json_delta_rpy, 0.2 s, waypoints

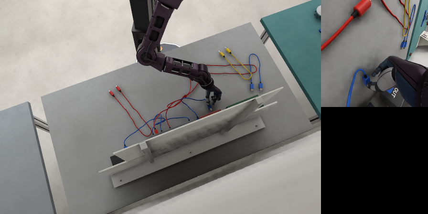R 310 -457 871, 9 -76 -65, 78 46 -42, 8, tips 13 24 105, 13 54 105, 5 36 63, -8 34 56, -17 33 50. Base. Camera 137 -883 2058, -6 29 -95, 99 16 -2

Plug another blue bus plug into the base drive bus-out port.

{"arm": {"position": {"x": -0.4, "y": 0.0, "z": -4.5}, "rotation": {"roll": -1.3, "pitch": 1.6, "yaw": 0.0}, "grip": 0.11, "thumb": {"thumb_x": 0.1, "thumb_y": -0.2, "thumb_z": 0.0}, "index": {"index_x": 0.5, "index_y": 0.7, "index_z": 0.1}, "middle": {"middle_x": -0.1, "middle_y": -0.2, "middle_z": -0.3}, "ring": {"ring_x": 0.0, "ring_y": -0.1, "ring_z": -0.2}, "little": {"little_x": -0.5, "little_y": 0.2, "little_z": 0.5}}, "base": {"forward": 0.1, "left": -0.2, "turn_left": 0.0}}
